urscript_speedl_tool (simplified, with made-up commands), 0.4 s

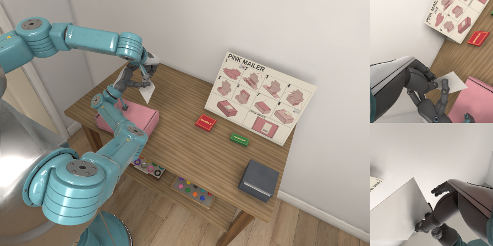R -107 560 727, 92 -39 -7, -12 -43 90, 96, tips 16 -6 124, 21 104 125, 4 106 126. L -105 566 705, -24 95 17, -61 -1 -80, 0, tips 15 -41 124, 22 -51 125, 4 -52 125. Base. Camera 841, 6 76 64, 100 -8 0

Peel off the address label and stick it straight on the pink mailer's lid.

right: speedl(in_tool([0.000, 0.000, 0.000, 0.00, 0.00, 0.00]), a=5)
right: rq_move(0)
right: set_thumb([0.000, 0.000, 0.000])
right: set_index([0.000, 0.000, 0.000])
right: set_middle([0.000, 0.000, 0.000])
left: speedl(in_tool([-0.004, -0.030, -0.010, 0.02, -0.01, -0.01]), a=5)
left: rq_move(255)
left: set_thumb([0.000, 0.000, 0.000])
left: set_index([0.000, 0.000, 0.000])
left: set_middle([0.000, 0.000, 0.000])
set_base([0.000, 0.000, 0.000])
